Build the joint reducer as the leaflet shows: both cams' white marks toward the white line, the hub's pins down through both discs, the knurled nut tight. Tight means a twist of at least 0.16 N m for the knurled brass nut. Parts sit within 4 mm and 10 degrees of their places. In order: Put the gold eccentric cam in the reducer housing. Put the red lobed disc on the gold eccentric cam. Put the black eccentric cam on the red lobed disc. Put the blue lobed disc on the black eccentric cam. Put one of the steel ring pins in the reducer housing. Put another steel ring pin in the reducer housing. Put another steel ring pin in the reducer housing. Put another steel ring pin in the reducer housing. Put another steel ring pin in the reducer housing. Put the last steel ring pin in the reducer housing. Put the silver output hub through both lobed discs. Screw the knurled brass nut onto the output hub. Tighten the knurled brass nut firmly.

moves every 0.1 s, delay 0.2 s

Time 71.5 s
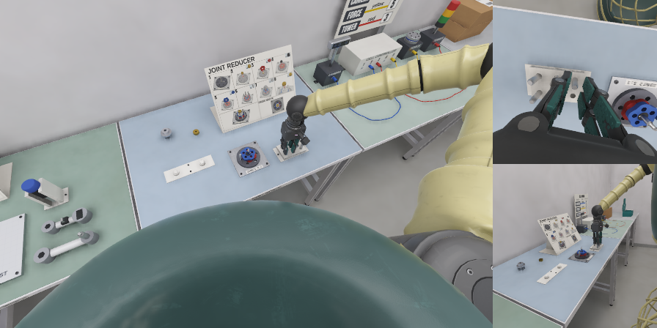C559 R545697383500600500403500475023e636569348 E488560

R499500500
hold
hold
R500499500500500500477
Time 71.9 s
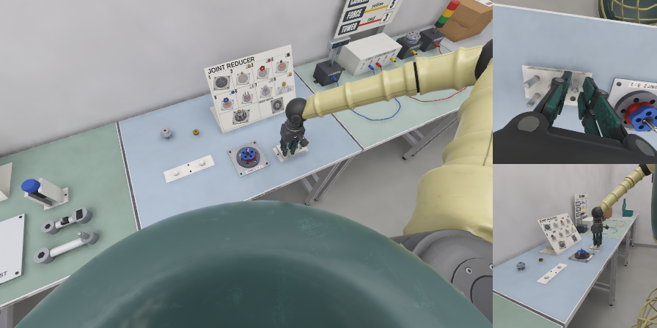C559 R545699383500600500403500475023e635569349 E488560

hold
hold
hold
R499498500
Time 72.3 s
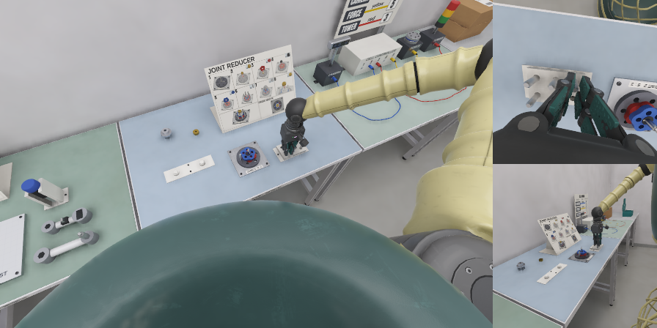C559 R545699383500600500403500475005e635569349 E488560

R499489499e505497496
R497479499e507494494
R488474500500502500500
R476474501500505500500
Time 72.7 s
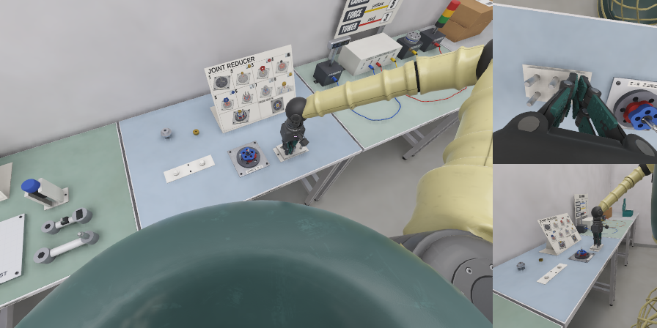C559 R545697383500600500403500475004e636569348 E488560

R461478503500508500500
R452485503500509499500
R448490503500510499500e461498527
R447493502500511500500
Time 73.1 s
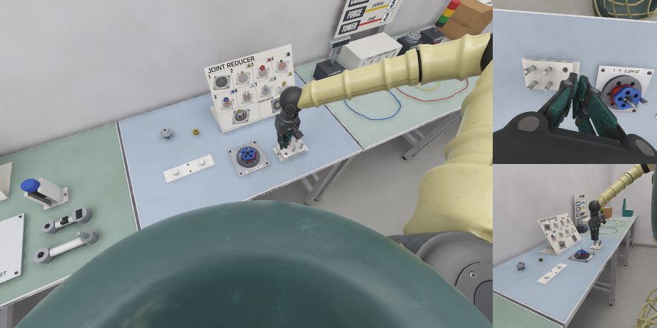C559 R536686384500600500402500482004e632564351 E488560

R447497502500511501500
R448500502500511501500
R451503503501509501500e460507519
R456505502501507501500e462510516
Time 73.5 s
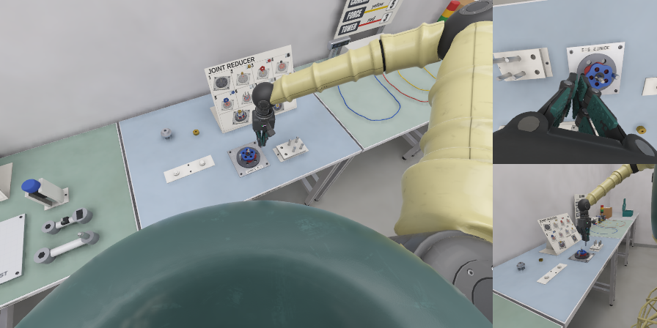C559 R513684385500600500400500498004e613564362 E488560

R471510501500505500500e473510511
R486515501
R496519500
R499518500
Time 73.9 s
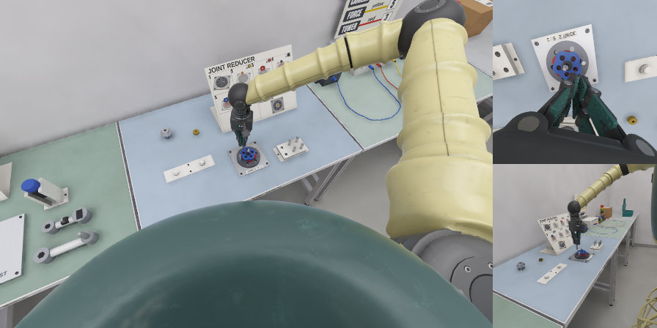C559 R496686386501600500400501509004e598567369 E488560

R500512500
R500506499
hold
hold
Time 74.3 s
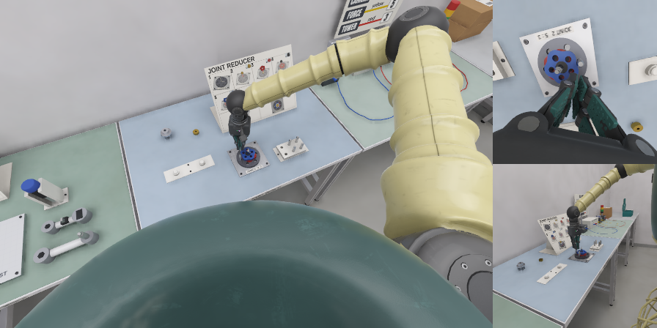C559 R494693386500600500400500509004e594572370 E488560

hold
hold
hold
R501501499
R502502498501500501500
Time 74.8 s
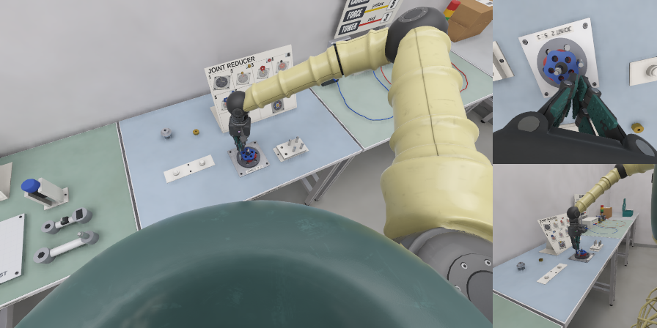C559 R494694386500600500400500509004e594572370 E488560

R501503499
R500503500
R500503500
R500503500
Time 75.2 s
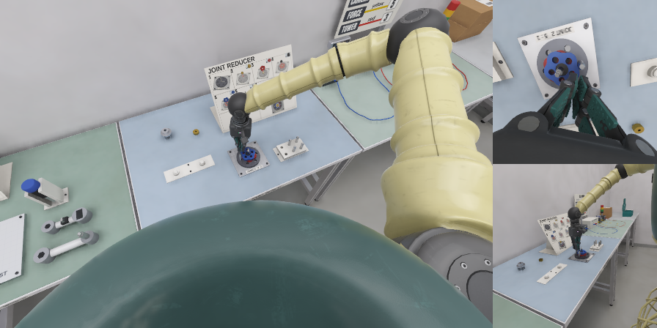C559 R495695385499600501400499509004e595572370 E488560

R500502500
R500502499
R500503500
R500503500
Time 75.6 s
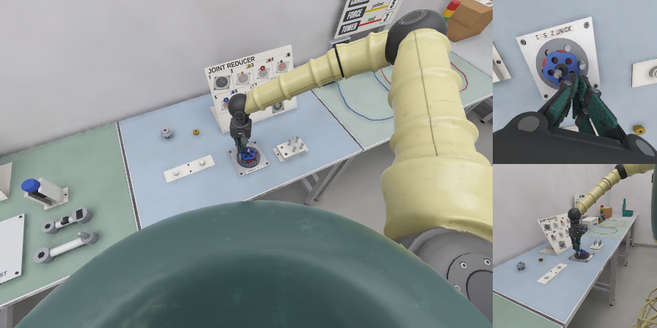C559 R495696385499600500400499509004e595573370 E488560

R500504500
R500505500
hold
hold
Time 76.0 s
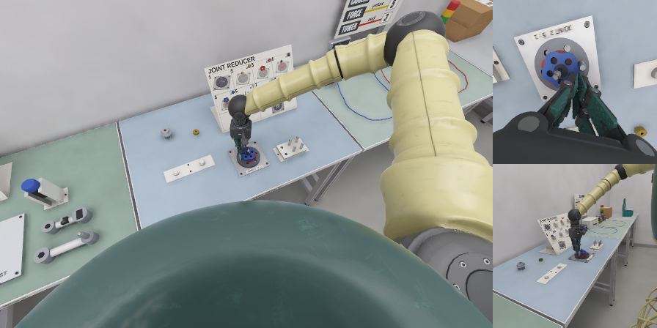C559 R495698385499600500400499509004e595574370 E488560

hold
R500500500500500500517
hold
hold
hold
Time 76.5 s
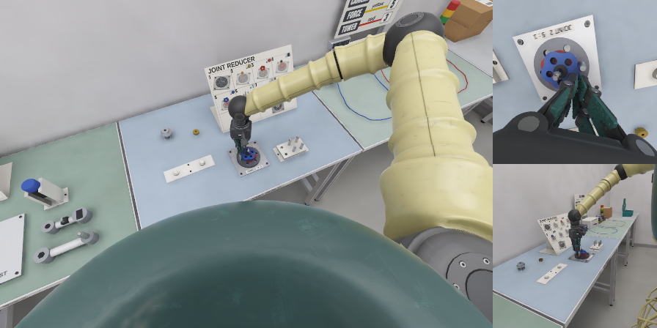C559 R495698385499600500400499509008e595574370 E488560

R499500499
hold
hold
hold
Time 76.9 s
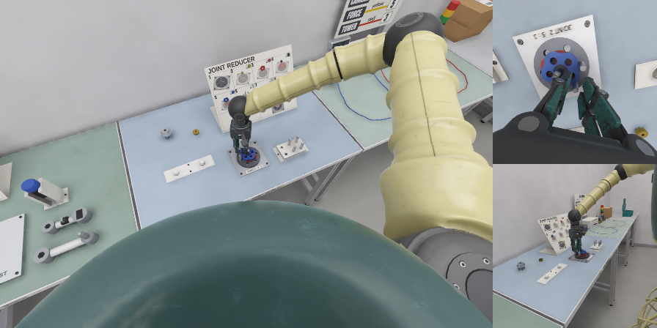C559 R495698385499600500400499509023e594574370 E488560

R500490500
R500480500500500499500
R501476500e508488499
R505478501500499499500
R517484503500497500500
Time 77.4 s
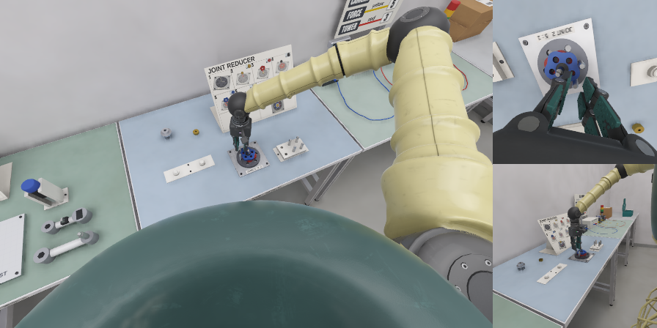C559 R495693385500600500400500509023e595572370 E488560

R531490506499496500500
R542494508499494500500
R548496510500492500500e540495481
R550499510500490500500e541498479
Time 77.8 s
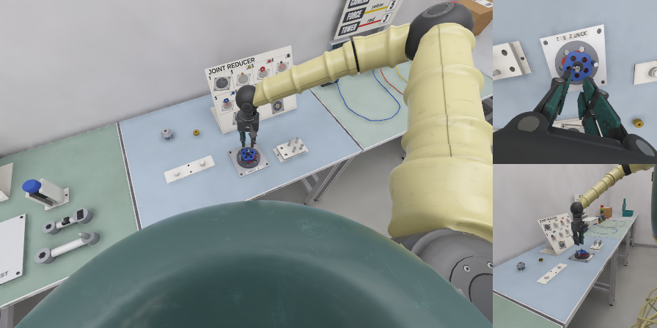C559 R505688387500600500400500504023e603568367 E488560

R550500509500489500500e539499478
R550501510500490499500e535497479
R549504509500490499500e532501479
R548506510500491500500
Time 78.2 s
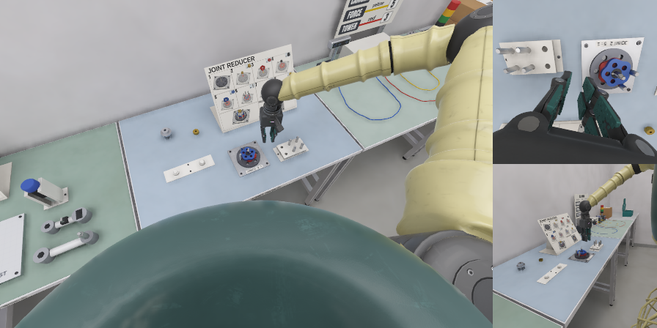C559 R526686391499600500401499489023e620565358 E488560

R546510508500492500500
R534513507500494500500
R521518504500497499500
R508519502500499499500
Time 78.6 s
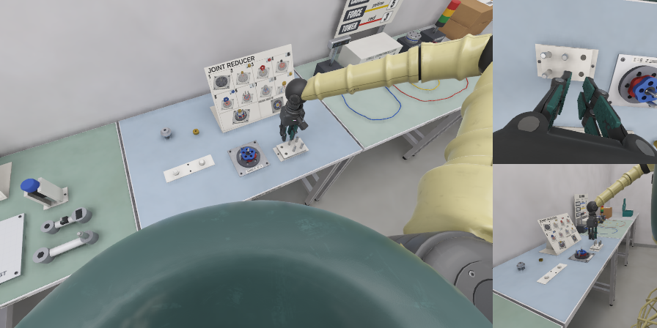C559 R546689396499600500403499477023e634565349 E488560

R501518501
R500512500
R500506499
hold
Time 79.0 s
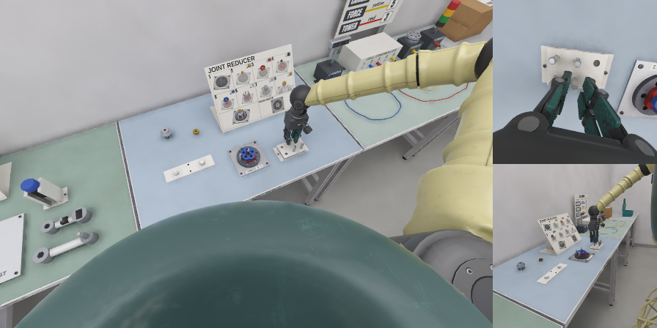C559 R550697397500600500403500475023e635569349 E488560

R499500499
hold
hold
R500500500500500500477
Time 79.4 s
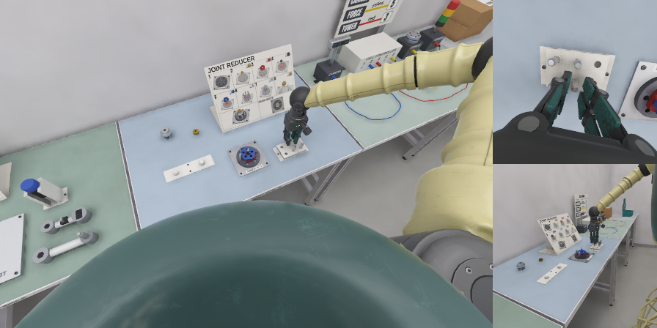C559 R550698396500600500403500475023e634569349 E488560

hold
hold
hold
R499497499
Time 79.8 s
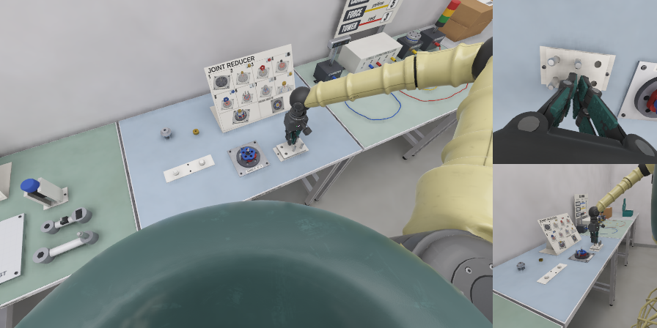C559 R550698397500600500403500475005e634569349 E488560

R499488499
R497478499
R488473493500502500500e503492497
R476474486500505500500
